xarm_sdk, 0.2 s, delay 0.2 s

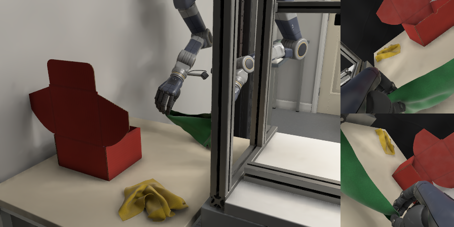R 354 -115 93, 21 -19 -96, 97 17 18, 1, tips 15 42 122, 21 56 124, 4 59 124, -12 55 122, -28 57 109. L 354 95 90, 17 -10 -98, -98 6 -18, 0, tips 15 -38 126, 22 -52 126, 3 -49 126, -13 -47 121, -28 -49 110. Base. Camera 1452 559 549, -81 -49 -34, -51 86 -3
right.set_servo_cartesian([353.7, -114.6, 92.5, 169.3, 12.5, 97.6])
right.set_gripper_position(7)
right.move_thumb(14.7, 41.7, 122.0)
right.move_index(21.2, 56.0, 124.0)
right.move_middle(4.1, 59.0, 124.0)
right.move_ring(-12.4, 54.7, 121.6)
right.move_little(-27.8, 56.6, 109.5)
left.set_servo_cartesian([354.0, 94.7, 90.0, -169.6, -5.1, -94.6])
left.set_gripper_position(0)
left.move_thumb(14.7, -38.1, 125.8)
left.move_index(21.6, -51.9, 126.1)
left.move_middle(3.5, -49.2, 126.2)
left.move_ring(-12.7, -46.9, 121.2)
left.move_little(-28.1, -49.4, 109.6)
base.move(0.0, 0.0, 0.0)

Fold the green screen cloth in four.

right.set_servo_cartesian([339.3, -114.6, 79.9, 168.1, 12.6, 97.4])
right.set_gripper_position(0)
right.move_thumb(15.4, 42.9, 121.4)
right.move_index(21.0, 55.0, 124.0)
right.move_middle(4.1, 59.5, 124.1)
left.set_servo_cartesian([339.7, 95.0, 77.4, -168.4, -4.8, -94.8])
left.move_thumb(15.9, -52.9, 121.3)
left.move_index(21.0, -43.3, 123.2)
left.move_middle(3.9, -44.6, 124.5)
left.move_ring(-12.7, -47.5, 122.1)
left.move_little(-28.0, -49.4, 109.6)
base.move(-0.2, 0.0, 0.0)
